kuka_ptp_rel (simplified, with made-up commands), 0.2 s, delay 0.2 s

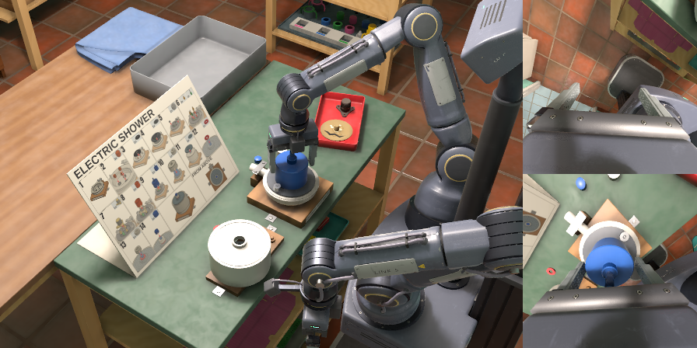R joints -17 34 24 96 -31 70 96, 413 -11 119, 0 0 -100, -67 -74 0, 91. L joints 17 -37 -20 135 -30 70 -2, 129 370 113, 0 0 -100, 42 -91 0, 110. Torso joints 417. Base. Camera -177 1031 1277, 39 -59 -71, -84 -55 0

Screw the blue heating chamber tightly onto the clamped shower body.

R: PTP_REL {A1 3.79, A2 1.36, A3 5.65, A4 -0.14, A5 -2.96, A6 1.79, A7 -23.39}
L: PTP_REL {A1 0.00, A2 -0.10, A3 0.19, A4 -0.15, A5 0.10, A6 0.29, A7 0.01}
SET_torso({t1 -1.2})
